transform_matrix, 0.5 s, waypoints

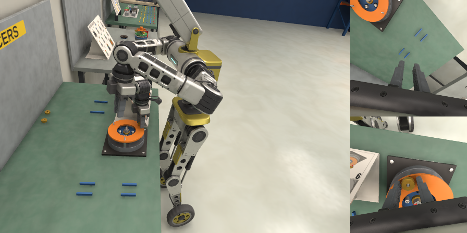R 295 127 96, 0 0 -100, -12 99 0, 34. L 431 384 353, 12 3 -99, -24 97 0, 20. Base. Camera 511 1076 824, -32 -76 -56, -94 31 12
right matrix: -0.992 -0.123 0.001 0.295 -0.123 0.992 0.000 0.127 -0.001 0.000 -1.000 0.096; gripper: 0.034
left matrix: -0.965 -0.236 0.115 0.431 -0.234 0.972 0.029 0.384 -0.119 0.001 -0.993 0.353; gripper: 0.020
base: 0.000 0.000 0.000

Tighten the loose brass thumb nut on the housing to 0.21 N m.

right matrix: -0.355 -0.935 0.000 0.295 -0.935 0.355 0.001 0.127 -0.001 0.000 -1.000 0.096
